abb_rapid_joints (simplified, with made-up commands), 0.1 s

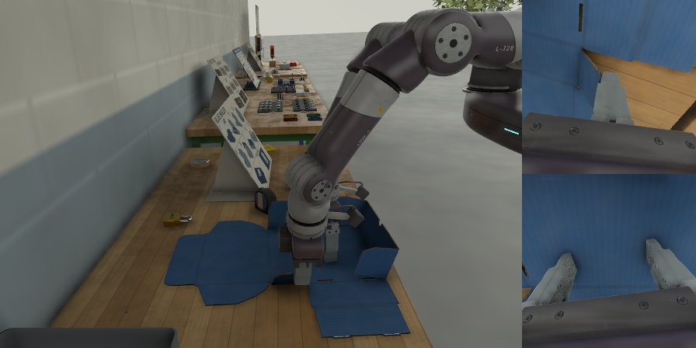R joints -23 82 -4 73 0 29 12, 503 1 15, 0 0 -100, -19 98 0, 91. L joints 6 77 0 67 23 37 -23, 570 191 58, 4 -23 -97, -2 97 -23, 0. Torso joints 815. Base. Camera 629 848 505, 1 -94 -34, -100 0 -4
T_ROB_R: MoveAbsJ [-22.9,82.3,-4.0,72.6,0.3,28.8,11.5], v10, fine, tool0;
T_ROB_R: g_MoveTo 91.4;
T_ROB_L: MoveAbsJ [5.9,77.5,-0.2,66.8,22.7,37.2,-22.6], v10, fine, tool0;
T_ROB_L: g_MoveTo 0.0;
Set_torso [815.3];
Set_base [0.0,0.0,0.0];

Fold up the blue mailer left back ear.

T_ROB_R: MoveAbsJ [-23.0,83.2,-3.7,72.2,0.5,27.9,11.3], v40, fine, tool0;
T_ROB_R: g_MoveTo 93.9;
T_ROB_L: MoveAbsJ [4.6,76.8,1.0,66.8,34.9,38.0,-30.4], v300, fine, tool0;
T_ROB_L: g_MoveTo 0.4;
Set_torso [814.3];
Set_base [0.1,0.1,0.0];
